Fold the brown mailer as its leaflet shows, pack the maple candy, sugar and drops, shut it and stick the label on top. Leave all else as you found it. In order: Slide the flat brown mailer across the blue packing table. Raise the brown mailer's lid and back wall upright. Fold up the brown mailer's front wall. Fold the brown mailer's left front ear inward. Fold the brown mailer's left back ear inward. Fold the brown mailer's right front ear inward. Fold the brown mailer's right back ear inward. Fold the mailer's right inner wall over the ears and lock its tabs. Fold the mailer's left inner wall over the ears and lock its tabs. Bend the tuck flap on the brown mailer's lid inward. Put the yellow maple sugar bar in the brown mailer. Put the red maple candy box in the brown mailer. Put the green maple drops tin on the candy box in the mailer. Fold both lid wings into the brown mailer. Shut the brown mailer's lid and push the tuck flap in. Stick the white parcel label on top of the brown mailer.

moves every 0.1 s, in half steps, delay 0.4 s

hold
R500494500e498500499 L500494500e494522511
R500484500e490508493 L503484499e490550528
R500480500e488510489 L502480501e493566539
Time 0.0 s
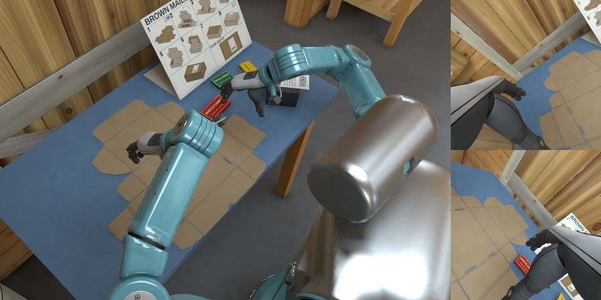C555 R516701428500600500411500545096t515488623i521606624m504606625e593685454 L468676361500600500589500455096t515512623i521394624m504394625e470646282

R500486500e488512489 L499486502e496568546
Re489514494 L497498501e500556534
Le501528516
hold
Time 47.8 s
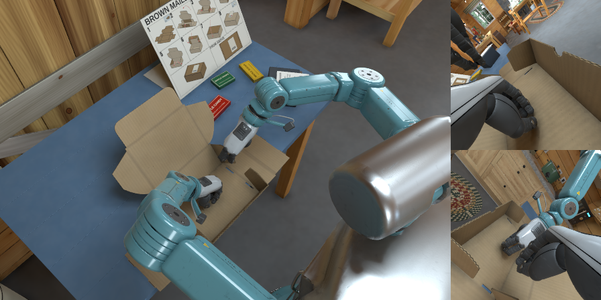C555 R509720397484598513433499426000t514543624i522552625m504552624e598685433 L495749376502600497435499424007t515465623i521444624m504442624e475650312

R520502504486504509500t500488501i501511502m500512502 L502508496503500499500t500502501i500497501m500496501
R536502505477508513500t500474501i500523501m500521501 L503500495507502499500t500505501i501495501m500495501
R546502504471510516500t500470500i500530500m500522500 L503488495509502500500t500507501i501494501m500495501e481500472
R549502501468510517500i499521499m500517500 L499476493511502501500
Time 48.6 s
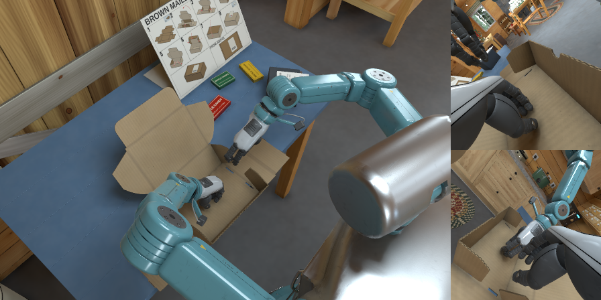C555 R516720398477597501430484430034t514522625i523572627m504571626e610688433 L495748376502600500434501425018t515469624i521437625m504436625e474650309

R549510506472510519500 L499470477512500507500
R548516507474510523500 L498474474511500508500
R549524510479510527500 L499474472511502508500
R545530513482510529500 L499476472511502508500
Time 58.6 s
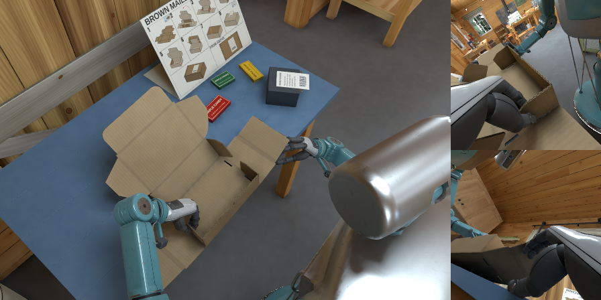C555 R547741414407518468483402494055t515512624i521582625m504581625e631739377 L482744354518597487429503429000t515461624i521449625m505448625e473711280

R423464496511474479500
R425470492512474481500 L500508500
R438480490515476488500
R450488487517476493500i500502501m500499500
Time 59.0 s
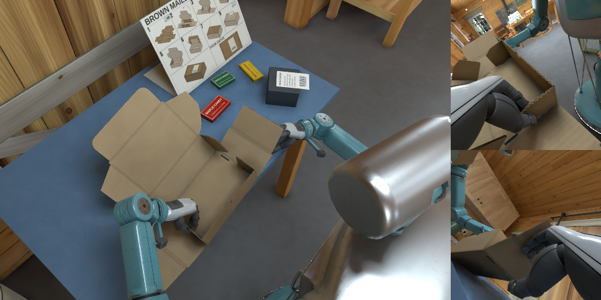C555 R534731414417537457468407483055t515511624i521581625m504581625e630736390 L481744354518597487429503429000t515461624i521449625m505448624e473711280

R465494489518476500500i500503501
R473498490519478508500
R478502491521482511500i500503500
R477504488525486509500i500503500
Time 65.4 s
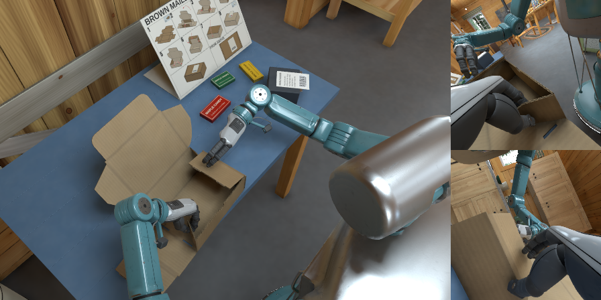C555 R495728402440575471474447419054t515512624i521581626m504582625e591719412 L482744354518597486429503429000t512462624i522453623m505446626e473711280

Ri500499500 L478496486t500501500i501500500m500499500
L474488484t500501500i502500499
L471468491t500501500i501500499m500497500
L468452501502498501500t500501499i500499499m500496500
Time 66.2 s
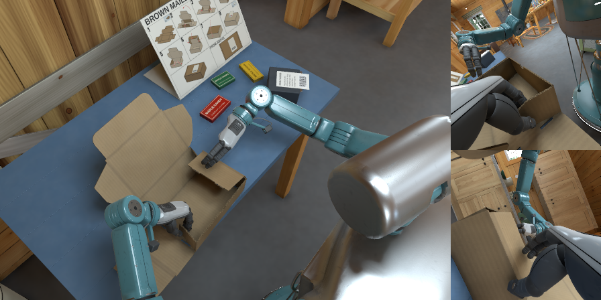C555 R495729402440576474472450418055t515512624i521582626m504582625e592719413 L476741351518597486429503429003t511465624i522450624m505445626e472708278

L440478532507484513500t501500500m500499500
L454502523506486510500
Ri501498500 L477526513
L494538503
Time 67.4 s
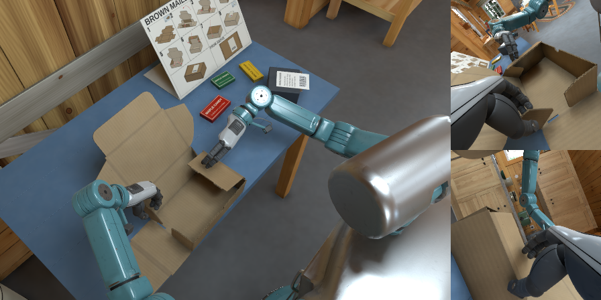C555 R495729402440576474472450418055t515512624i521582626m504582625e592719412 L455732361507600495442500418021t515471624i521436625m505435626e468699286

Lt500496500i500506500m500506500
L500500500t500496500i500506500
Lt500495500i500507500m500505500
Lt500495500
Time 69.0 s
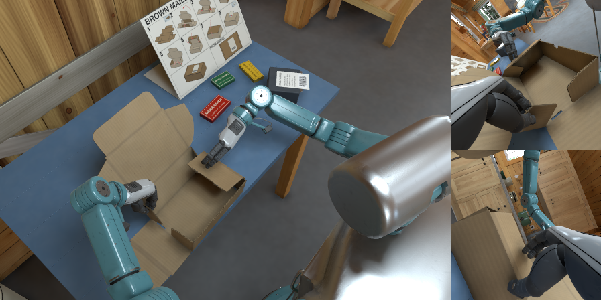C555 R495729402440576474472450418055t515512624i521582626m504582625e592719412 L453733363503600497439500421000t515460624i521448625m504447625e468699287

R497504492514504499500 L532512478519490528500
R497506492514506499500 L532514478519490528500
R497506492512506499500i500499500 L531514480518490530500
R497506492512504499500 L530514482517492527500
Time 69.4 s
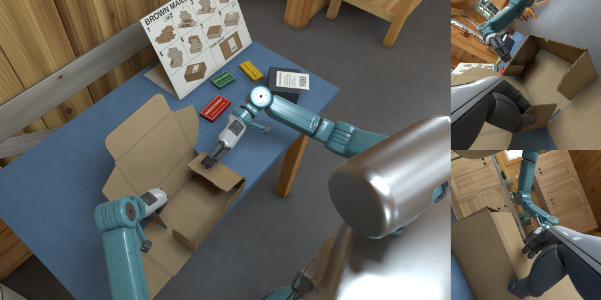C555 R495729401441576475472451418055t515512624i521582626m504582625e592719412 L458734359482598512443500418000t515460624i521448625m504447625e470706271

L520510488511496517500
Ri500500501
hold
Ri500501501
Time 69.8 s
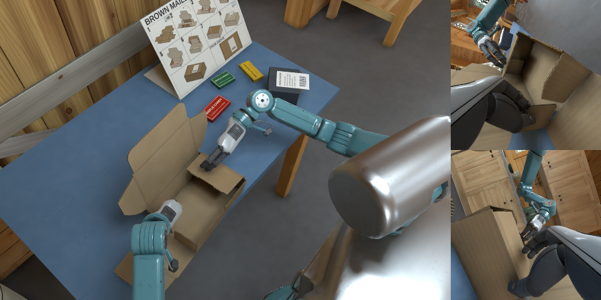C555 R494730400440579484469459414054t515512624i522581625m504582625e593719413 L463736355460589523449500414000t515460624i521448625m504448625e474711257

hold
R496502498503502499500
R495508493512504499500
R492514489518506500500
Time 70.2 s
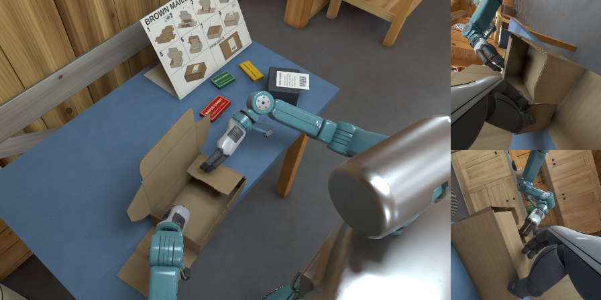C555 R494730399440579487468461413054t515512624i521581625m504582625e594719413 L465737354453584527451500413000t515460624i521448625m504448625e476713253

R495520488524508501500
R496522491526510502500
R499524493525512504500
R502522496523512508500
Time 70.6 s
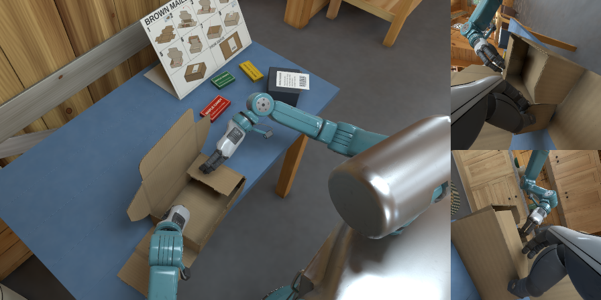C555 R494731399440580492466466412055t515512624i521582626m504582625e594719413 L465737354453584527451500413000t515460624i521448625m504448625e476713253

R501520498521510511500i500500499
R500516500521510511500
R500516500520510513500 Lt503472486i499517492m501512493
R502516501520508513500
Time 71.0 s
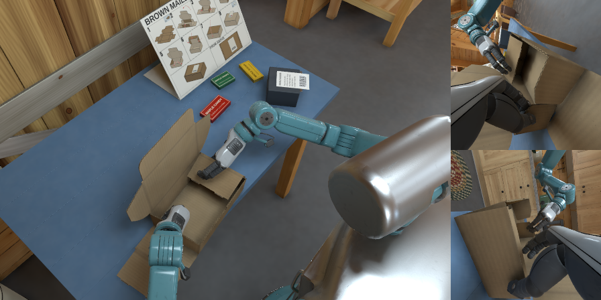C555 R493735398438578510460480410056t515511624i521582626m504582625e597721412 L465737354453584527451500413000t515460624i521448625m504448625e476713253

R501518503520508513500
R499522506519510512500
R497522510517512507500i501499501
R499520511514514503500
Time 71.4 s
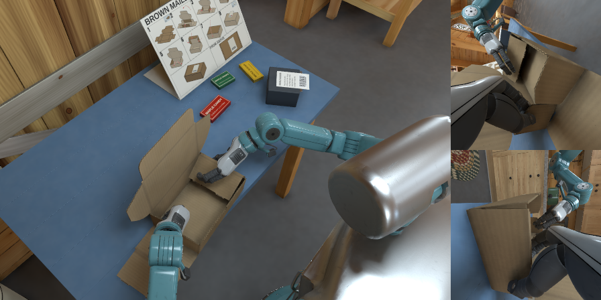C555 R493738398433569526455490411055t515511624i521582625m504582625e601724410 L465737354453584527451500413000t515460624i519448625m506448625e476713253

R501516512514516499500i501498501
R504514514512518495500
R506512514514522491500i500497500
R508508515517528489500
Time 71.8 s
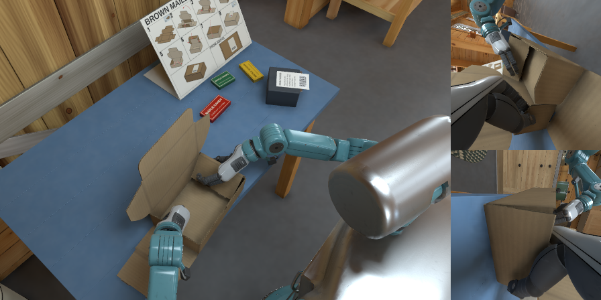C555 R493741400431560539449498414056t515511624i521583625m504582625e605728407 L465737354453584527451500413000t514460624i518448625m507448625e476713253

R509506516520532488500t500501501i500496500
R512504515522534489500
R514504516522534489500i499496500
R515504519523534487500t501502500i499496500
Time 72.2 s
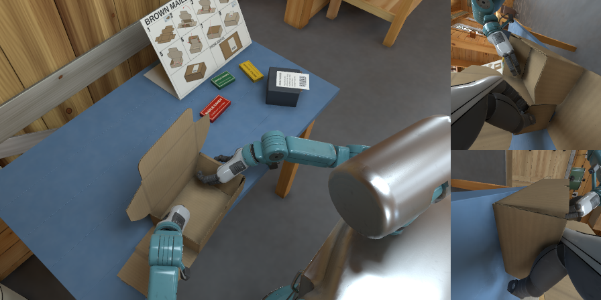C555 R494743403439559554438508422056t515511624i522583626m504582625e605730403 L465737354453584527451500413000t514460624i518448625m507448625e476713253

R512506520520532488500t501511499i499488500m500492500
R510508519517530489500t502523497i499480500m500486499 Lm498513493
R506514514511520492500t503533492i499471497m500481497
R500520509506510497500t502522495i499479498m500486498
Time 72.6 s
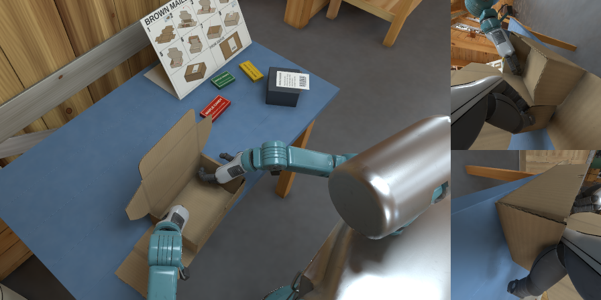C555 R497743406455555570426521436062t514511625i522590625m504587625e602734396 L465737354453584527451500413000t514460624i518449625m507448625e476713253

R498526508503506499500t501503500i500485499m500490499 Li502518491m503511494
R496532507502504501500t500489504i500492500m500494500
R494534503498496504500t500485504i500496500m500497500 Li501517492
R490536502495488506500t500487502i500499500m500498500 Li499514493m501512493
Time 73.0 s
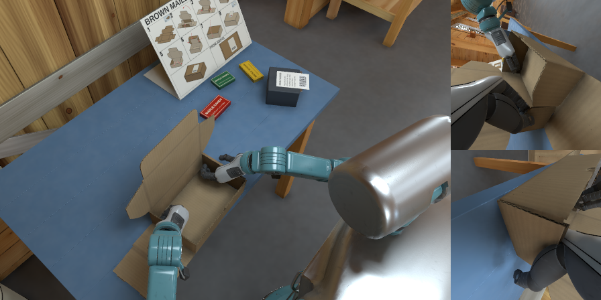C555 R499743407462553576422527443033t516535621i521584625m504583625e599735394 L465738354453584527451500413000t512460623i517448625m501448625e476713253

R490534502495486509500t500490501i500502500m500501500 Li497513494
R489528503497486510500t499491501i500499500m500499501 L501500503i496512495m500512493
R489512503499486511500t499488501i500502500m500503501
R491496504498486512500t500489500m500502500 Li499516493m498514492
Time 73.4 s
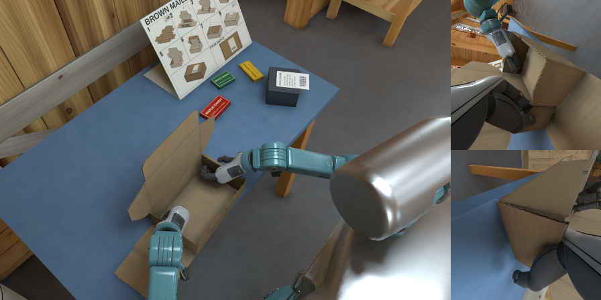C555 R498744406456557569426521436038t516526623i521579626m504579625e601734396 L465737354453584527451500413000t514460624i523449625m505448625e476713253

R491492504498486512500t500491500 Lm496515491
R493494501499488511500 Lm498514492
R499508497498492508500 Li501517492m501512493
R499520497497494505500t501500500
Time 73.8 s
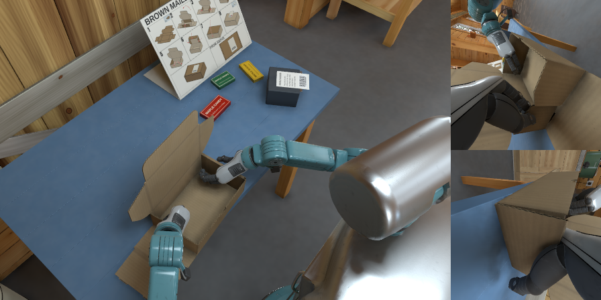C555 R496744404447560559433513427052t515513625i521580626m504580626e603731400 L466737354453584527451500413000t515460624i520448625m509448625e476713253

R500528500t501502500
R502534501t501503500 Lm497514492
R503534504t500503500
Rt500504500
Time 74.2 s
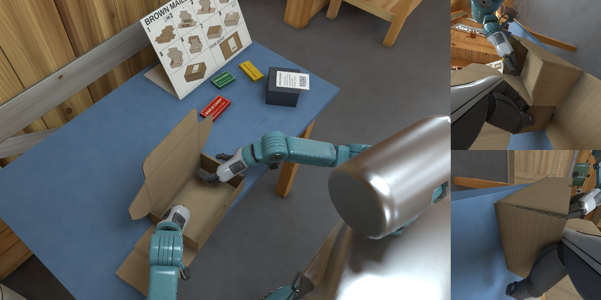C555 R494743404440559554438507422060t515507624i521582626m504582625e605730403 L466737354453584527450500413000t513460624i518448625m506448625e476713253

hold
Rt500503500 Lt506470486i502516492m499513493
hold
Rt500502500 Lt506470485m500512493
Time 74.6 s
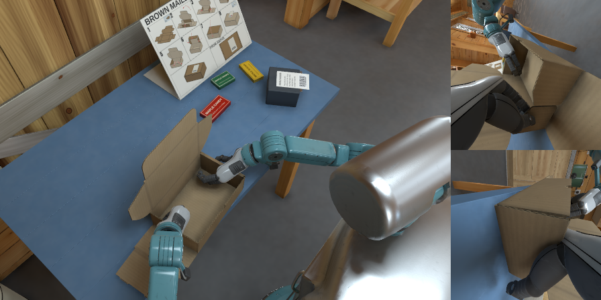C555 R494744403440561552439507421057t515509624i521582626m504582625e605729404 L466737354453584527451500413000t513461624i518449625m506449625e476713253

R500522504 Lt504477490i501513494m502508496
R503500504501496503500t500502500 Lt501492498i500504499m501503499
R504474505495494497500 L499498502t500501500i498500500m500499500
R505444503488494493500e482478525 L502496501t499501500i497499500
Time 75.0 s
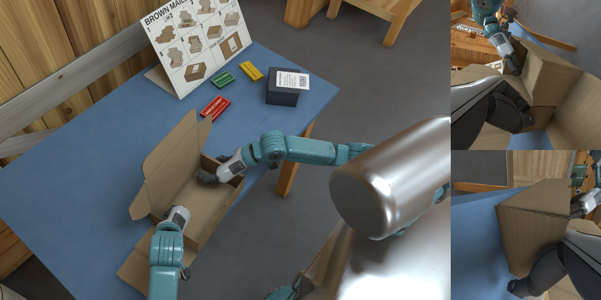C555 R495745403441562552439507421055t515511624i521582626m504582625e604729404 L466737354453584527450500413000t513460624i519449625m502449625e476713253

R507430495481492485500t499500500 L504492497t500501499i499498499m500498499
R507430490476492481500t500499500 L511482492t500501499i499497499m500498499
R507434488474492477500 L517468489501500498500t501505500i500493500m500493500
R500452462476494474500 L521462482505500491500t501511500i501488500m500488500
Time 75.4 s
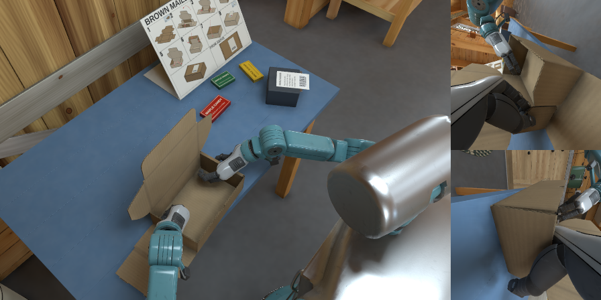C555 R495741404442566548441506420053t515513624i521582626m504582625e603728406 L465737354453584527451500413000t513463624i519448625m503447625e476713253

R488476433478498473500 L518466474508500481500t501515501i502484501m501484501
R478504414481500472500 L510476469510500472500t501517500i502482500m501483500
R473528414481500472500 L505484469513500466500t501516500i501483500m501483500
R471558439484500475500 L502486470514498465500i501489500m500489500
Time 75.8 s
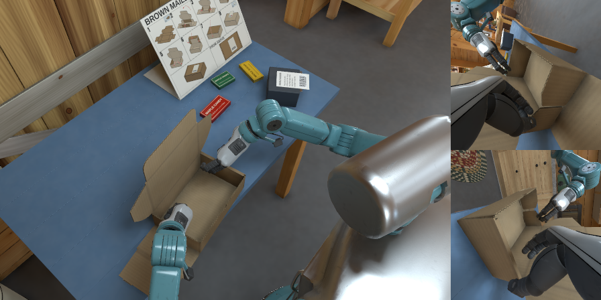C555 R497728401451581532445501416054t515513624i521582626m504582625e595720412 L468732352454584527451501413009t513466624i518443625m503442625e475712252

R471582469486500479500 L502488470514498465500
R475584487491500484500e485504485 L502488470513500466500
R480572494492500489500e489498494 L503488468513500466500
R488552498493500492500 L503488468514500465500
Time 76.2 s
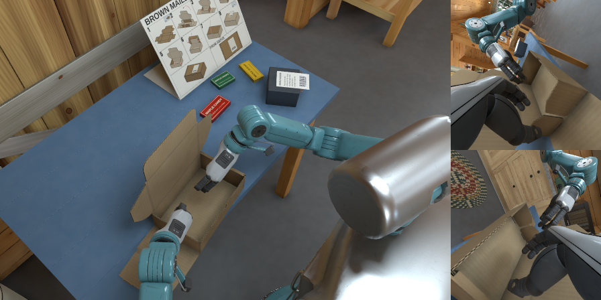C555 R493731383469593520446500416054t515512624i521582626m504582625e581718408 L471727346472590535453519414048t515485624i521422625m504422625e476709244

R493536501493500492500 L505490469514500465500
R496522503491500486500 L505492469515500467500
R496522507491500479500 L502496467517498468500
R496520507490500477500i501503500 L499508463523496474500
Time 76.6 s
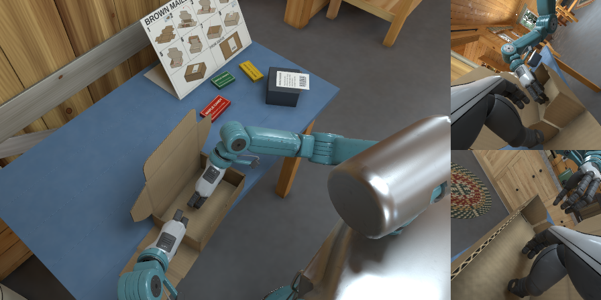C555 R489747380480597513446500416054t515512624i521582626m504582625e577718404 L473724340494590544461538416055t515488624i521419625m504419625e479705233

R496522507490500477500i501504500 L499520459530492482500e568536461
R496522507489500478500t500499500 L501530455533490488500
R496522507487500477500i500504500 L499534454533488493500
R499522506488500480500i500504501 L499536454532488494500
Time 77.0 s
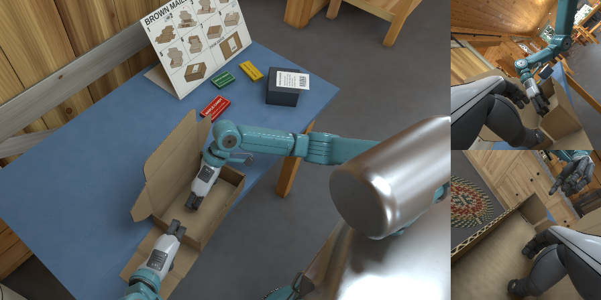C555 R488748380490599505446499416053t515512624i521579625m504582625e573716403 L475722333514583555472556422055t515489624i521419625m504419625e485705226

R501520507490500481500i500501500 L499536454532488494500
Rt499500501i500499500m500502502 L499536454535488494500
Ri500498500 L498534456535488494500
L500534457534488495500
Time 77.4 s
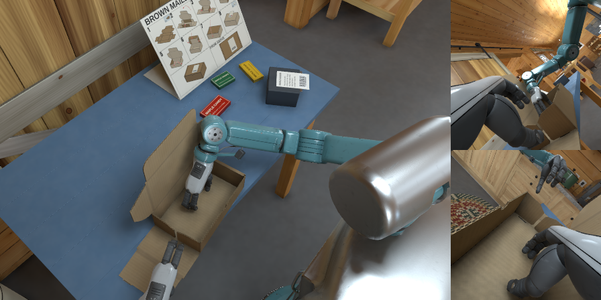C555 R487748380505600496447500415055t516511624i521583625m504581624e565711401 L475727324515566574483575437055t515489624i521419625m504419625e502716220

Rt498500500 L501536460532488494500
Rm500502503 L501538460533488493500
L501542460535488494500
R504522505500500496500m500503503 L500554462534490495500e527536564
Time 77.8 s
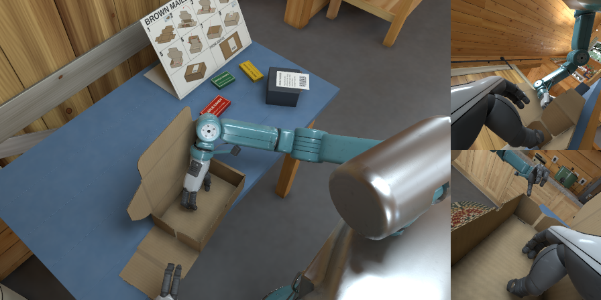C555 R487748380510599493447499415055t516512625i521582625m504581624e562708400 L475733315510544589492590457055t515489624i521419625m504419625e521727223

Rt497500500 L503570465533492497500e510540580
L505582473530494498500
L506588480530494500500
Rt497501500m500504503 L497580492523494499500
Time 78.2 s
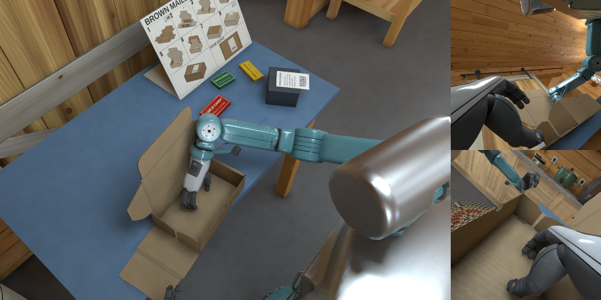C555 R487748380510599492447499416055t516511625i521582625m504581625e562708400 L475741306502519598498598481055t515489624i521419625m504419625e532734231

L488568510514496499500
Rm500505503 L478554525507496499500e408490546
L466532539499496497500
Rt497500499 L457514547490496497500
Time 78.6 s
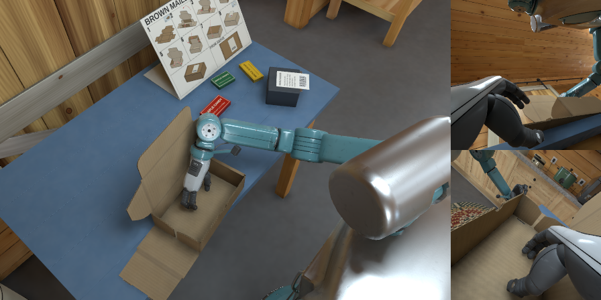C555 R487748380510599492446498416055t516511625i521582625m504581625e562708400 L476757300496496600499600504055t515489624i521419625m504419625e530740246

Rm500506502 L460506551488496496500
R505524503 L466506543488496496500
L480504526
Rt500500501
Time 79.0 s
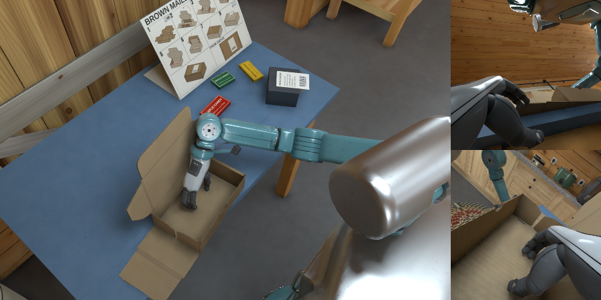C555 R487748380510599492446498416054t515512625i521582625m504581625e562708400 L471766305492491599500600509055t515489624i521419625m504419625e513740257

Rm499506503
Rt501500501
Rm499507503 L497502501
Rt502499500
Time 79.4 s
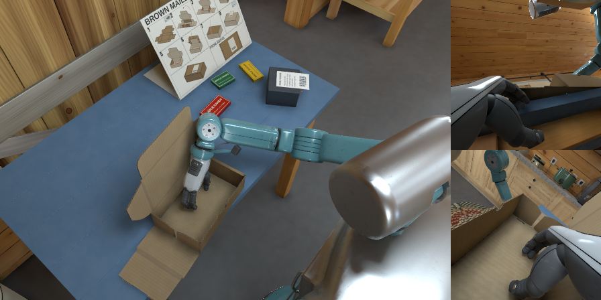C555 R487748380509599491446498416054t513512624i521582625m505581625e562708400 L465766313490497599502600503055t515489624i521419625m504419625e510739260

L502494501504500500500
Rt503499500 L508480497512502504500
L510464498509506505500
Rt503499500m499508503 L506448501501508503500
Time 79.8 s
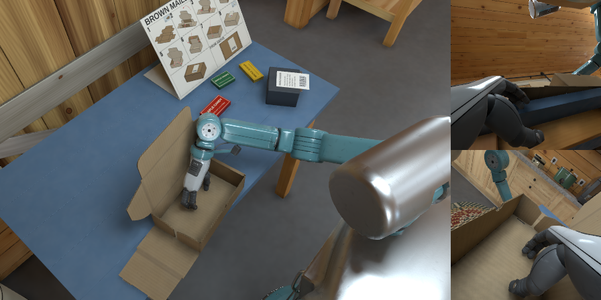C555 R487748380510599492447498415054t513512625i521582625m504581625e562708400 L465767312490497599502600503055t515489624i521419625m504419625e510739261

Rt504499500 L504438502495508502500
L503434504487506500500
L504432509478506500500e556500457
Rm499509503 L502432517470506500500m501498500e544496460
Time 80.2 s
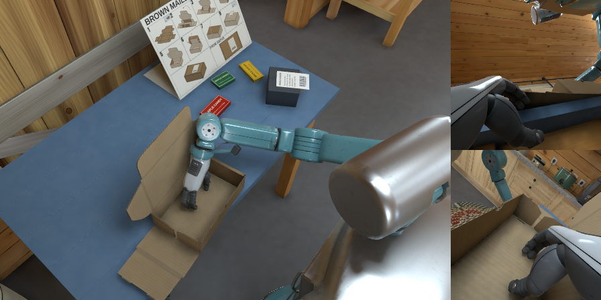C555 R487748380509599492447498415054t513512624i521582625m504581625e562708400 L467761312493493599500600507055t515489624i521419625m504419625e513740259

L495436527468506501500
L488440539470510502500m500499500
Rt501500500 L483442550472514501500i500498500
L479446557474518502500
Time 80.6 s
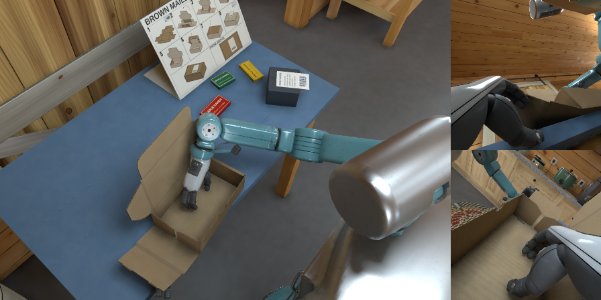C555 R487748380509599491447498415055t516511624i521582625m504581625e562708400 L468747314498506600500600494055t515489624i521419625m504419625e525741250

Rt500499500 L479452561476522503500
Rt500499500m499510503 L481460567478524504500i500497500
Rt499500500 L482466572478524504500e409474518
L485472571479524505500
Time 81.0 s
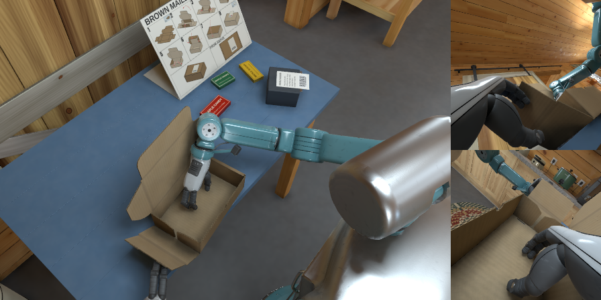C555 R487748380509599491447498415055t516512624i521582625m504581625e562708400 L466736322506528596498596472055t515489624i521420625m504418625e524739243

L492478566480524508500
L496486554487524511500i500499501
L498494538496524516500i500499501
Rm499510503 L498500526501522519500
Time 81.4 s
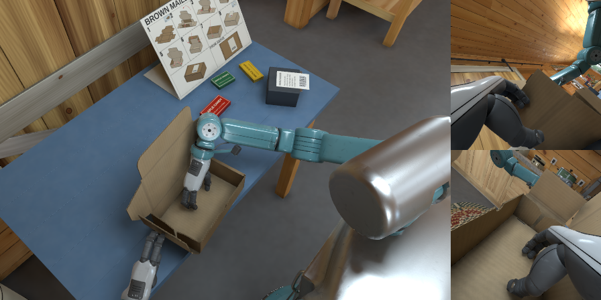C555 R487748380509599491447498415055t516512624i521582625m504581625e562708400 L463728336522544587489590458056t515489624i521418625m504418625e507734244

Rt499500500 L499504524503522520500
L502504526501516523500
Rm499511503 L507504529499508527500i500501499
Rt498500500 L512506529496500529500
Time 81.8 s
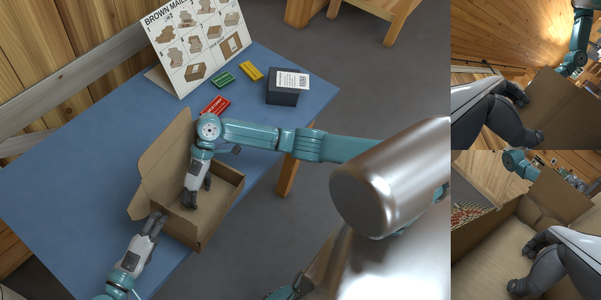C555 R487748380509599491447498415055t516512624i521582625m504581625e562708400 L463725345532552579472585455057t515489624i521417626m504418625e493729253

L511508526492496528500
L511508522489492526500i500501500
L509508518486490527500
L508508515484490526500
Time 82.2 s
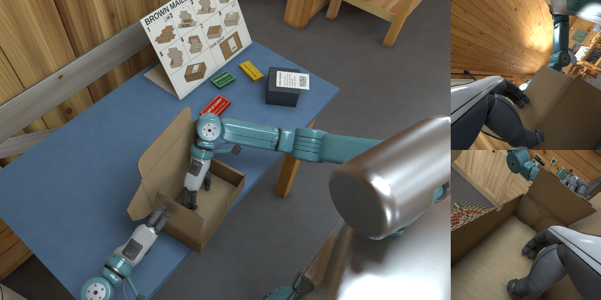C555 R487748380509599491447498415055t516512624i521582625m504581625e562708400 L464726350529557576454579459057t515489624i521417625m504418625e488727260

L507508513483490523500
L507508513484490521500
L506508510486490522500
Rm500511503 L504506509489492517500e491488486
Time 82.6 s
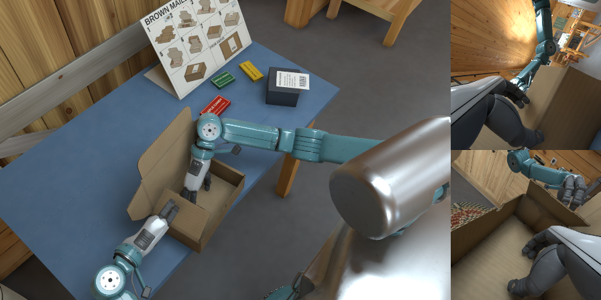C555 R487748380509599491447498416055t515512624i521582625m504582625e562708400 L466727354513568572442564450056t515489624i521418625m504418625e487726258

Li500500501
L496504503499498502500
Rm499511503 L497504501
Rt499499500
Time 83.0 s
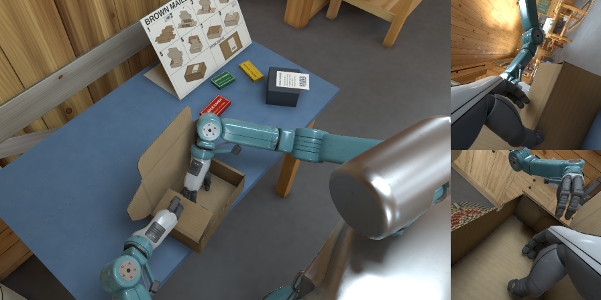C555 R487748380509599491447498416055t515512624i521582625m504582625e562708400 L467729356496576565437548439056t515489624i521419625m504418625e486724255

hold
hold
L500508504494496508500
Rm499512503 L503512506489492517500i501500499
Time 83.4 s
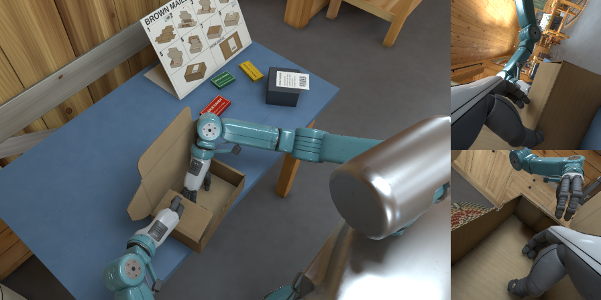C555 R487748380509599491446498416055t515512624i521582625m504582625e562708400 L467729356494577564437546438056t515489624i521418626m504418625e485723254

L507514508489490521500
L507516508489488521500
L507520508490488524500
L504522505491488525500
